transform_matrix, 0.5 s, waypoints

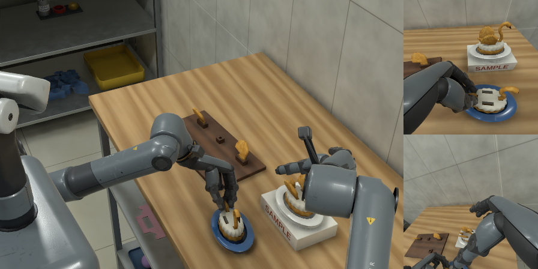R 571 -52 311, 2 81 -59, 99 -10 -11, 96, tips 17 -13 122, 29 106 124, 6 107 125, -18 107 121. L 523 154 58, -8 -52 -85, -97 -16 19, 0, tips 17 -38 123, 25 -59 125, 6 -51 123, -13 -41 60. Base. Camera -28 -659 1029, 41 67 -62, 86 -52 0
right matrix: 0.147 0.989 0.015 0.571 0.578 -0.098 0.810 -0.052 0.802 -0.110 -0.587 0.311; gripper: 0.096; thumb: 0.017 -0.013 0.122; index: 0.029 0.106 0.124; middle: 0.006 0.107 0.125; ring: -0.018 0.107 0.121
left matrix: 0.238 -0.968 -0.084 0.523 -0.839 -0.161 -0.520 0.154 0.489 0.195 -0.850 0.058; gripper: 0.000; thumb: 0.017 -0.038 0.123; index: 0.025 -0.059 0.125; middle: 0.006 -0.051 0.123; ring: -0.013 -0.041 0.060
base: 0.000 0.000 0.000

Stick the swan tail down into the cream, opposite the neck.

right matrix: 0.147 0.989 0.016 0.572 0.578 -0.099 0.810 -0.052 0.803 -0.110 -0.586 0.311
left matrix: 0.236 -0.967 -0.092 0.523 -0.845 -0.158 -0.510 0.154 0.479 0.198 -0.855 0.060; gripper: 0.002; thumb: 0.017 -0.036 0.123; index: 0.025 -0.060 0.124; middle: 0.006 -0.053 0.123
